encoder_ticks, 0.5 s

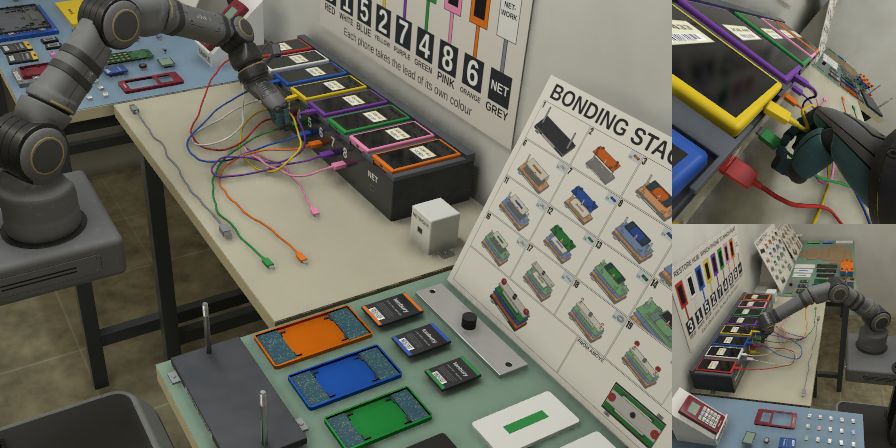R joints -25 43 -3 73 -38 72 132, 574 88 30, 24 1 -97, 0 -100 -1, 0, tips 14 33 91, 16 46 92, 5 37 59. Torso joints 474. Base. Camera -89 -1355 802, 41 74 -54, 88 -47 2
1768,2535,2014,2877,1610,2872,3544,0,14,33,91,16,46,92,5,37,59,474,0,0,2048

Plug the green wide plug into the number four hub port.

1775,2573,2014,2815,1614,2886,3524,0,15,39,87,16,40,88,5,37,58,474,0,0,2048
